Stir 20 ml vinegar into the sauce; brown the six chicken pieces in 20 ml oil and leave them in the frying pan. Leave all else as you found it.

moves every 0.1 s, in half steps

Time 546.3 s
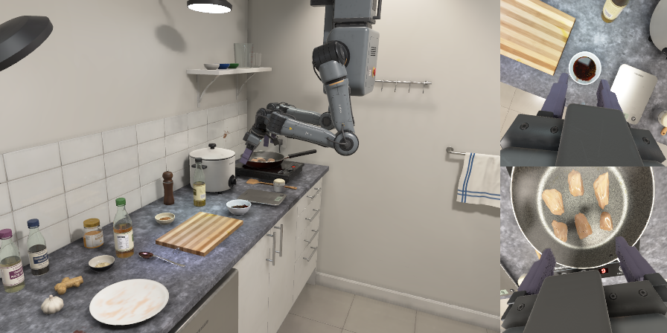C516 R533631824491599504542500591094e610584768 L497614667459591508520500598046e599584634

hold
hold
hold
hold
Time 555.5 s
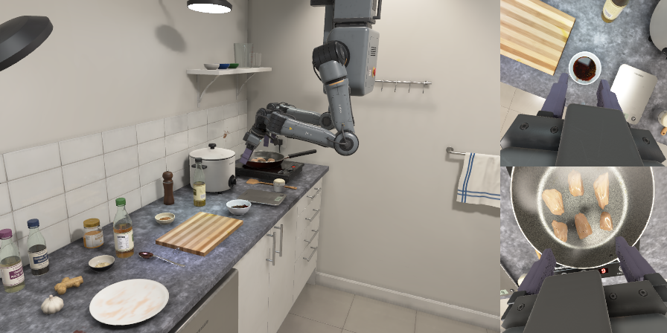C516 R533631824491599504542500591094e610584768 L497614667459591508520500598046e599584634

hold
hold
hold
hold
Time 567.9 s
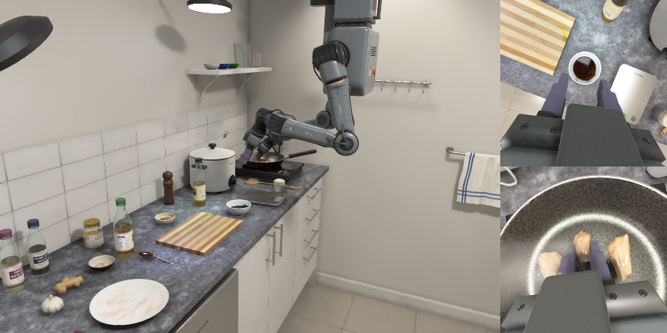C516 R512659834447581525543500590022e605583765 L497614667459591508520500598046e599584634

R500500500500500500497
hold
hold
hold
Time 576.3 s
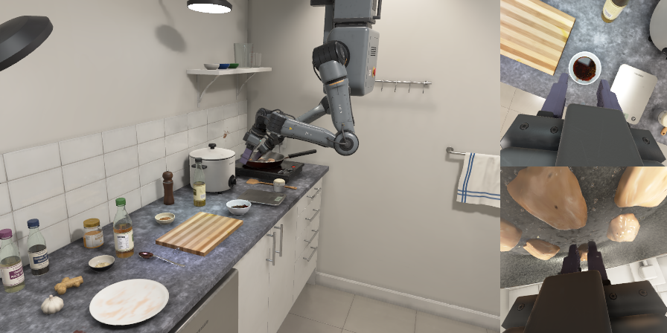C516 R510658835439574529451493413016e619567809 L497614667459591508520500598046e599584634

hold
hold
hold
hold
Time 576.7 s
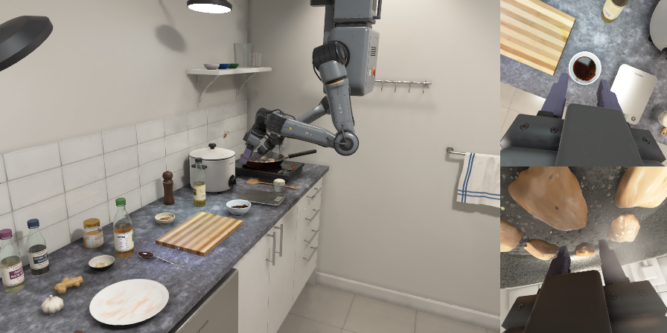C516 R511658835439574529451493413046e619567809 L497614667459591508520500598046e599584634

hold
R503486499e511502501
R506464497
R511448497495510502500
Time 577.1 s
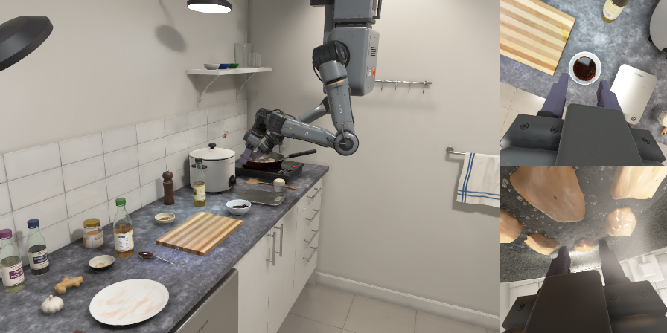C516 R511656835439574529451493413046e622566810 L497614666459591508520500598046e599584634

R512442495482526508500
R513456493466544515500
R512480495453564522500
R509496496446576527500
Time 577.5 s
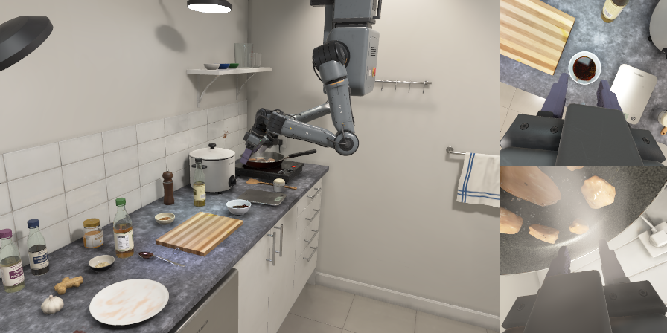C516 R514645834441575531428468438046e629568809 L497614667459591508520500598046e599584634

R509502496443578528500
R511502497443578528500e511542440
R511502497445580529500e507542431
R509502496447580530500e504540429
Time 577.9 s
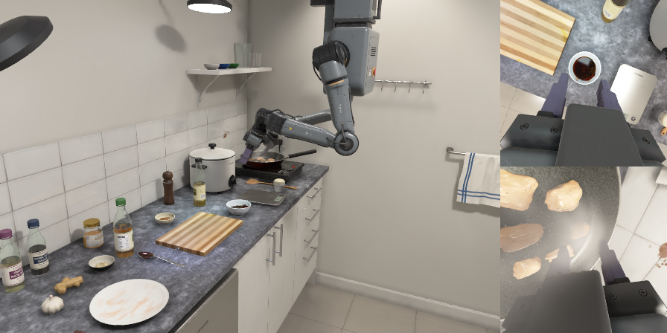C516 R516645833444576533421439508046e631577796 L497614667459591508520500598046e599584634

R508500498448580531500e498536426
R510500499448580531500
R509500496448580531500
R509500496450580532500
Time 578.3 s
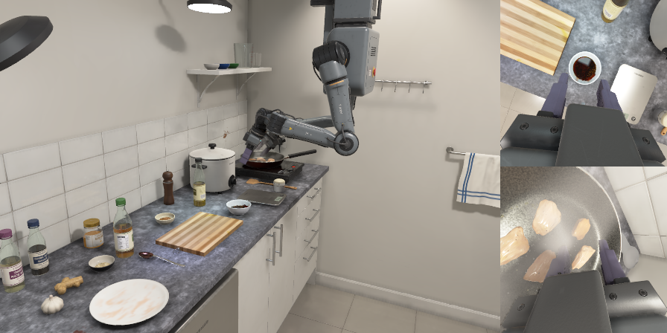C516 R518645833447577535462441572046e630584779 L497614667459591508520500598046e599584634

R509500496452580532500
R511502497453576531500
R508500498458570529500
R505498498466558524500
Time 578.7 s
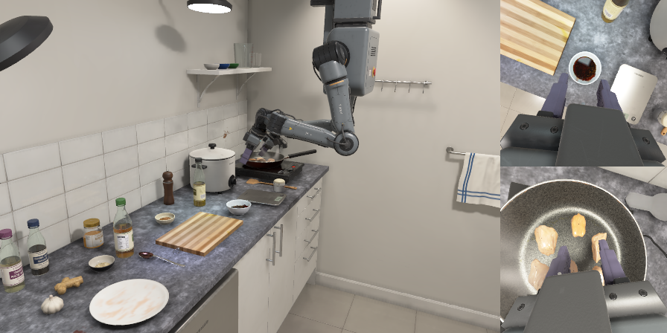C516 R521645832449578537517467593046e623587763 L497614666459591508520500598046e599584634

R505500498474544517500e471498454
R503500499485526510500
R501500498495510504500
hold
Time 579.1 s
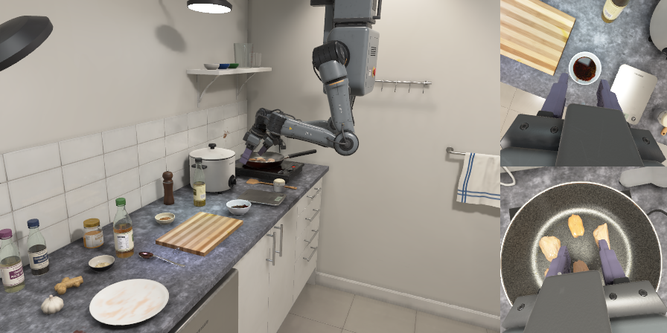C516 R521645832451578538546486588046e619586756 L497614667459591508520500598046e599584634

R500500500
hold
hold
R509490496493500489540
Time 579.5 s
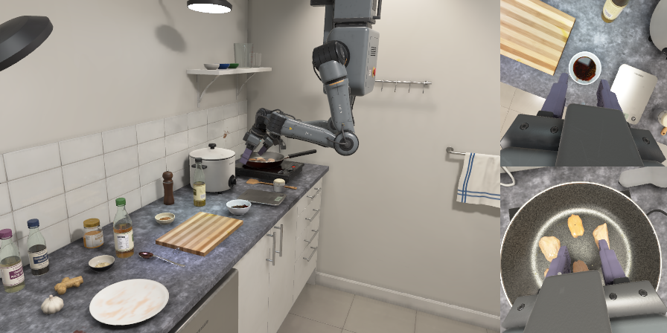C516 R521645832451578538546486588046e619587756 L497614667459591508520500598046e599584634

R517480491484500479540
R523468488476500473540
R529462484472500468540
R533458482471500465540
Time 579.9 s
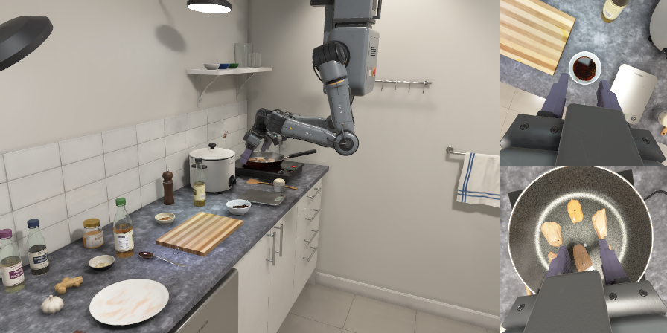C516 R527639829467591525543491590054e616586760 L497614667459591508520500598046e599584634

R533458482470500464540
R528464483474500469500
R520472488479500477500
R513486493487500486500
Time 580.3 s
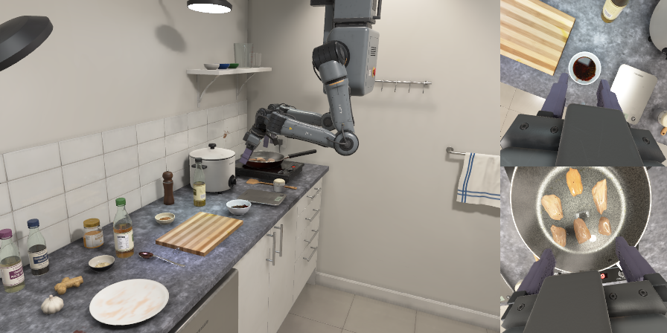C516 R533631825488599506542499591094e611584768 L497614667459591508520500598046e599584634

hold
hold
R500500500
hold
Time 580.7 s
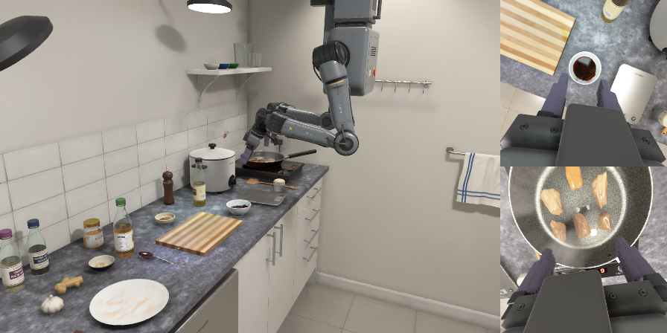C516 R533631825491599504542500591094e610584769 L497614667459591508520500598046e599584634

hold
hold
hold
hold
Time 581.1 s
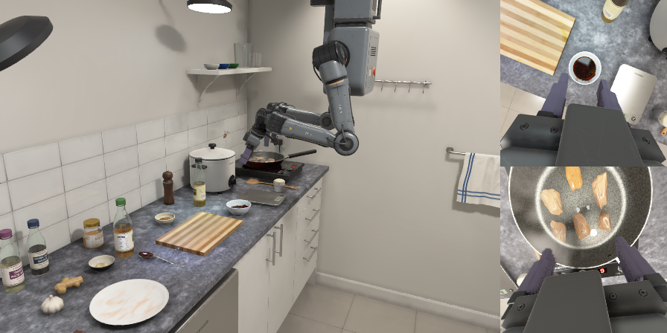C516 R533631825491599504542500591094e610584769 L497614667459591508520500598046e599584634

hold
hold
hold
hold
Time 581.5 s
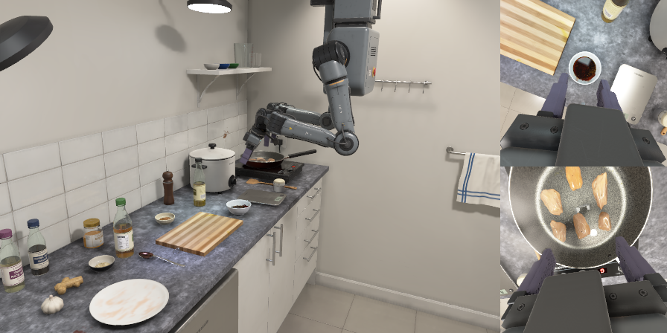C516 R533631825491599504542500591094e610584769 L497614667459591508520500598046e599584634

hold
hold
hold
hold
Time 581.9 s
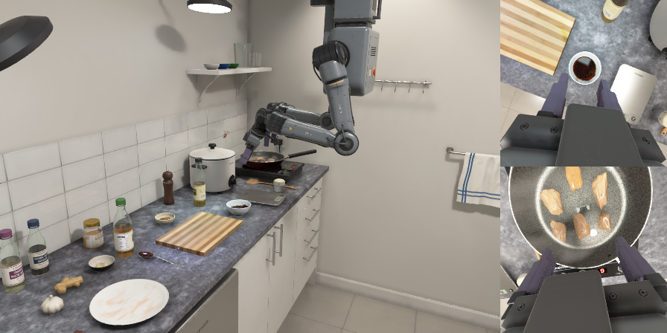C516 R533631825491599504542500591094e610584769 L497614667459591508520500598046e599584634

hold
hold
hold
hold
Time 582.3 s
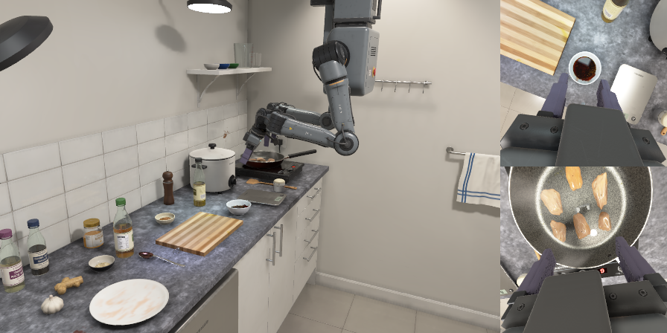C516 R533631825491599504542500591094e610584769 L497614667459591508520500598046e599584634

hold
hold
hold
hold
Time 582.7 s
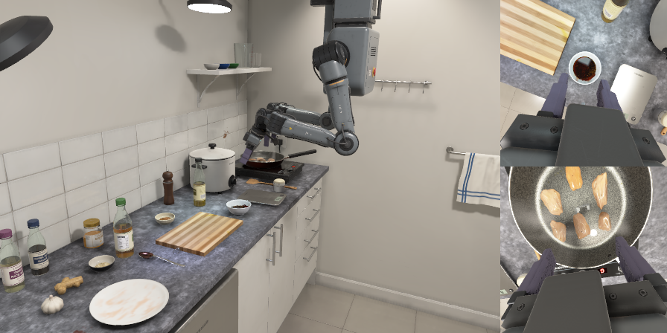C516 R533631825491599504542500591094e610584769 L497614667459591508520500598046e599584634

hold
hold
hold
hold
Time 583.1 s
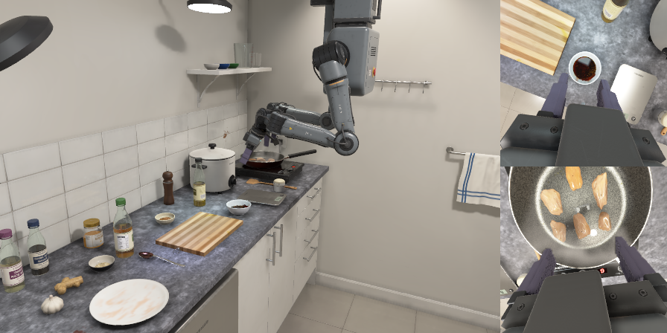C516 R533631825491599504542500591094e610584769 L497614667459591508520500598046e599584634

hold
hold
hold
hold
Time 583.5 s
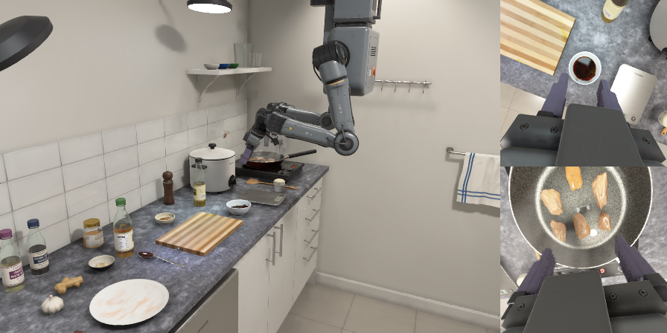C516 R533631825491599504542500591094e610584769 L497614667459591508520500598046e599584634

hold
hold
hold
hold
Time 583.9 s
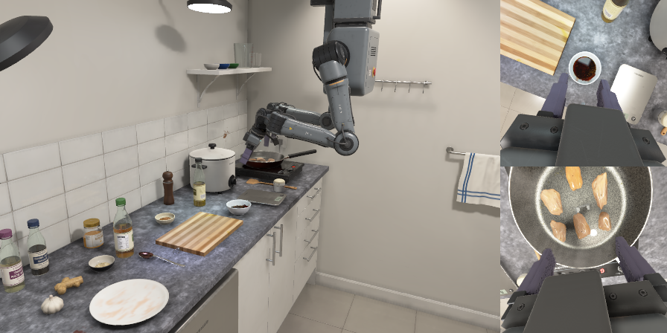C516 R533631825491599504542500591094e610584769 L497614667459591508520500598046e599584634

hold
hold
hold
hold
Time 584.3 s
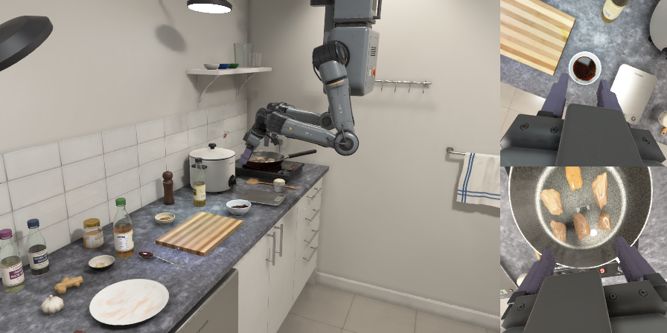C516 R533631825491599504542500591094e610584769 L497614667459591508520500598046e599584634

hold
hold
hold
hold
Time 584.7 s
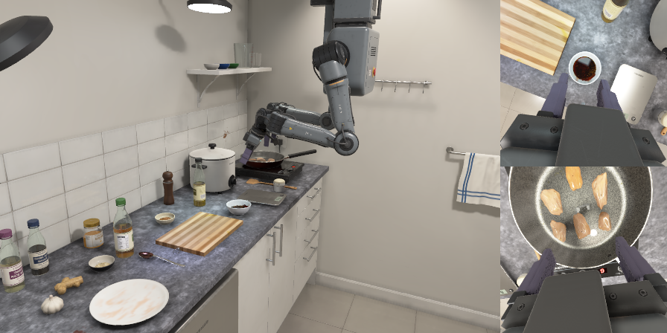C516 R533631825491599504542500591094e610584769 L497614667459591508520500598046e599584634

hold
hold
hold
hold
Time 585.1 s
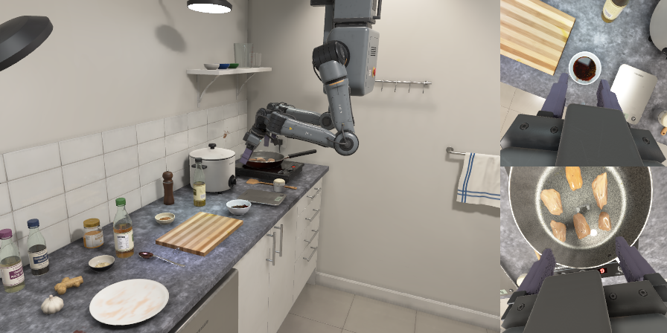C516 R533631825491599504542500591094e610584769 L497614667459591508520500598046e599584634

hold
hold
hold
hold
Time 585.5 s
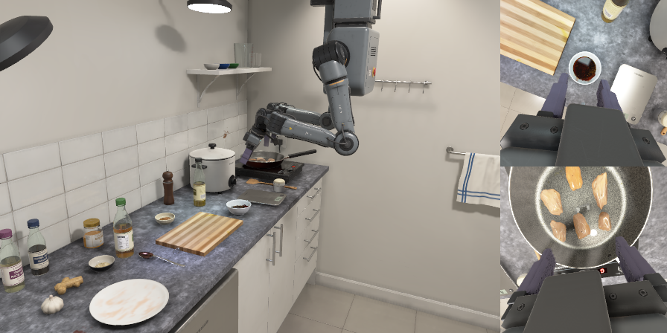C516 R533631825491599504542500591094e610584769 L497614667459591508520500598046e599584634

hold
hold
hold
hold
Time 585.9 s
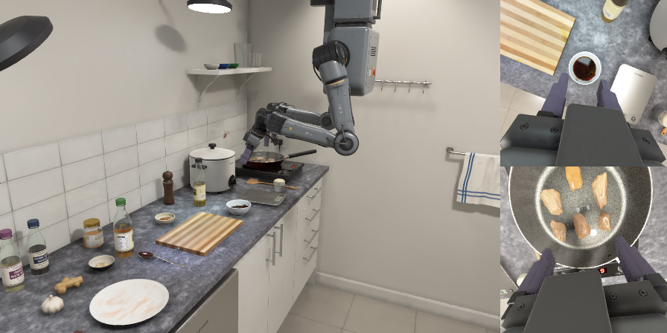C516 R533631825491599504542500591094e610584769 L497614667459591508520500598046e599584634

hold
hold
hold
hold
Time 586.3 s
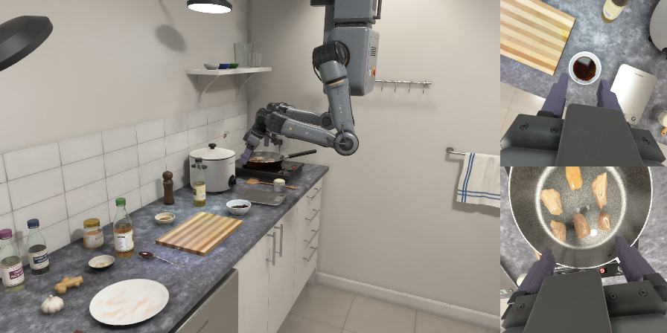C516 R533631825491599504542500591094e610584769 L497614667459591508520500598046e599584634

hold
hold
hold
hold
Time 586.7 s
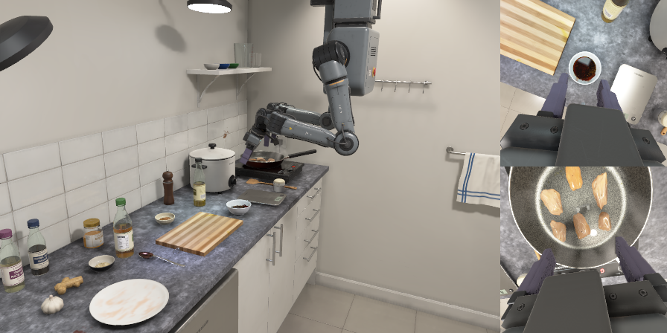C516 R533631825491599504542500591094e610584769 L497614667459591508520500598046e599584634

hold
hold
hold
hold
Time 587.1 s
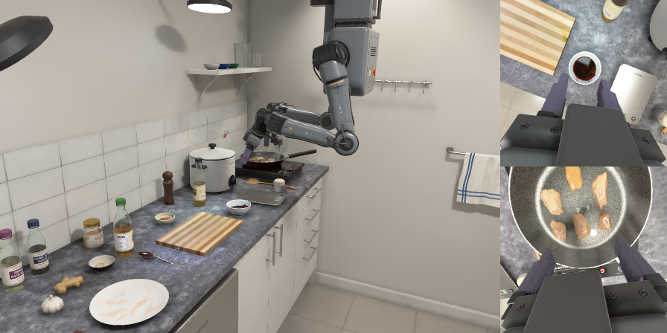C516 R533631825491599504542500591094e610584769 L497614667459591508520500598046e599584634

hold
hold
hold
hold
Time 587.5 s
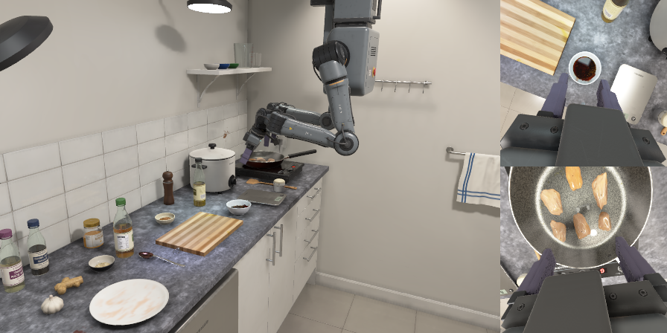C516 R533631825491599504542500591094e610584769 L497614667459591508520500598046e599584634

hold
hold
hold
hold
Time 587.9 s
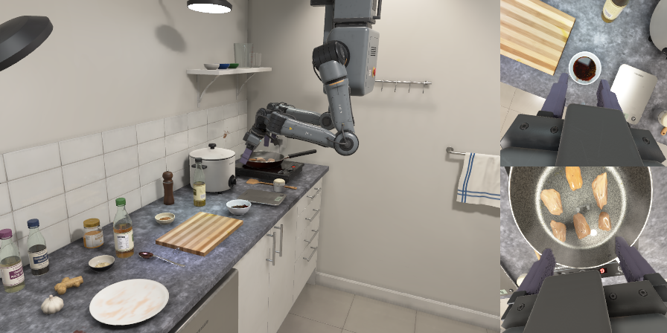C516 R533631825491599504542500591094e610584769 L497614667459591508520500598046e599584634

hold
hold
hold
hold
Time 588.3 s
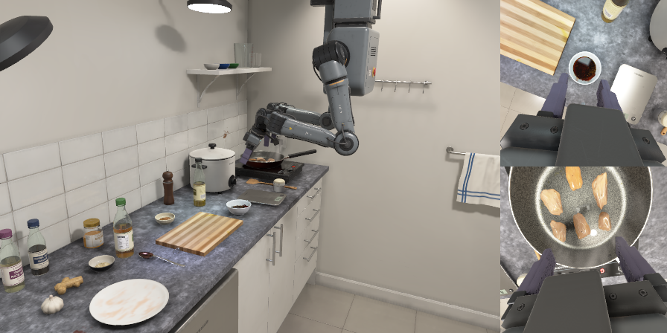C516 R533631825491599504542500591094e610584769 L497614667459591508520500598046e599584634

hold
hold
hold
hold
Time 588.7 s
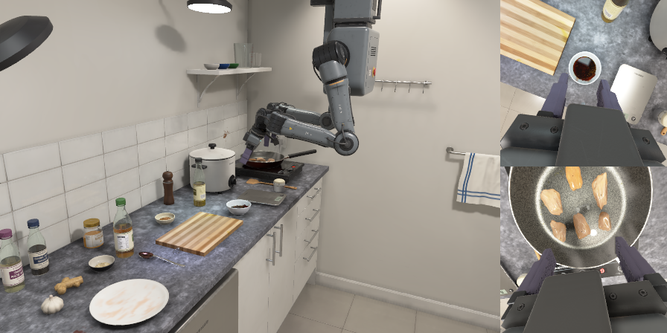C516 R533631825491599504542500591094e610584769 L497614667459591508520500598046e599584634

hold
hold
hold
hold
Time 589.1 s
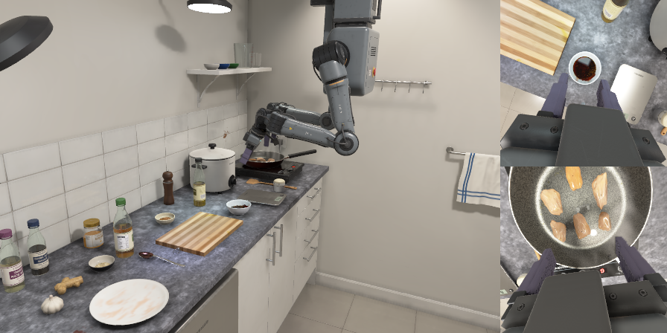C516 R533631825491599504542500591094e610584769 L497614667459591508520500598046e599584634

hold
hold
hold
hold
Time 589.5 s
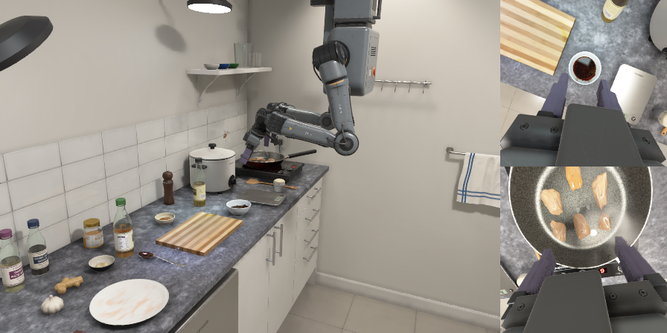C516 R533631825491599504542500591094e610584769 L497614667459591508520500598046e599584634

hold
hold
hold
hold
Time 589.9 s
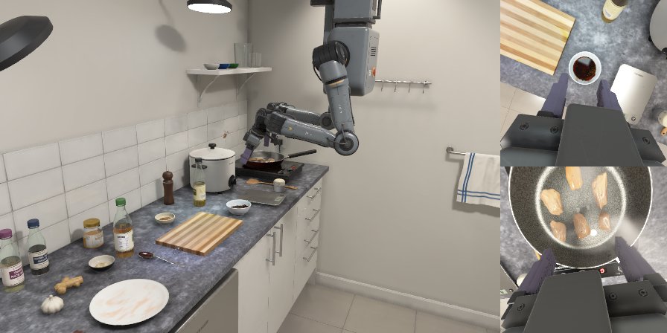C516 R533631825491599504542500591094e610584769 L497614667459591508520500598046e599584634

hold
hold
hold
hold
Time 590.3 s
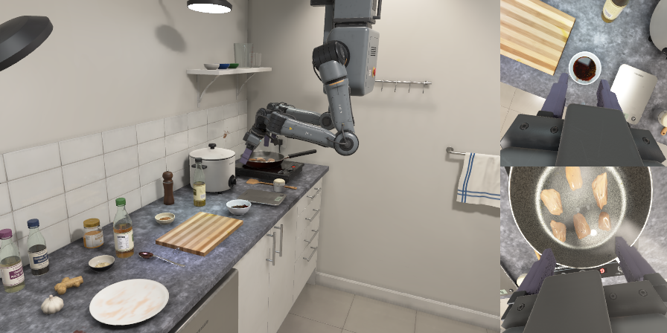C516 R533631825491599504542500591094e610584769 L497614667459591508520500598046e599584634

hold
hold
hold
hold
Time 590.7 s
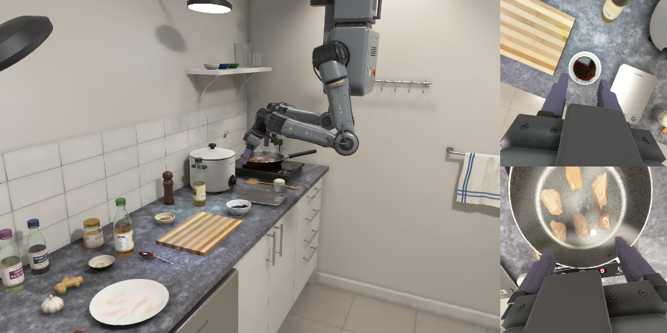C516 R533631825491599504542500591094e610584769 L497614667459591508520500598046e599584634

hold
hold
hold
hold
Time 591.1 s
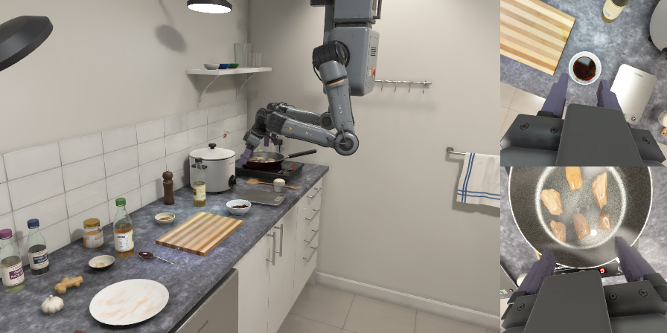C516 R533631825491599504542500591094e610584769 L497614667459591508520500598046e599584634

hold
hold
hold
hold
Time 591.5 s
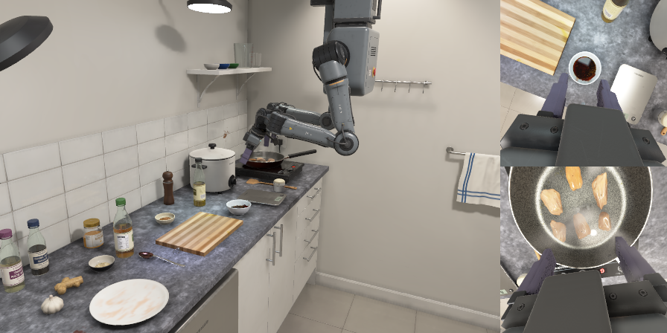C516 R533631825491599504542500591094e610584769 L497614667459591508520500598046e599584634

hold
hold
hold
hold
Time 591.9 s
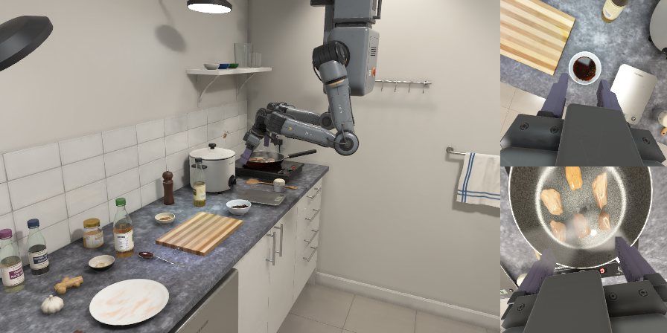C516 R533631825491599504542500591094e610584769 L497614667459591508520500598046e599584634

hold
hold
hold
hold
